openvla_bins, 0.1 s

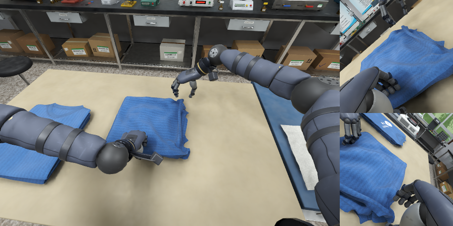R 65 -85 691, -4 66 75, -99 -10 4, 48, tips 15 16 125, 21 78 126, 4 78 126, -13 79 122, -28 80 109. L -107 142 571, 1 60 80, -11 79 -60, 35, tips 15 -22 124, 21 -72 126, 4 -72 125, -13 -73 121, -28 -74 110. Base. Head -7 49. Camera 546, 0 -66 -75

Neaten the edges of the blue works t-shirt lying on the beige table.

128 128 128 128 128 128 126 128 128 128 128 128 128 128 128 128 128 128 128 128 128 128 128 129 129 128 128 128 94 128 128 128 128 128 128 128 128 128 128 129 128 128 129 128 128 128 128 128 128
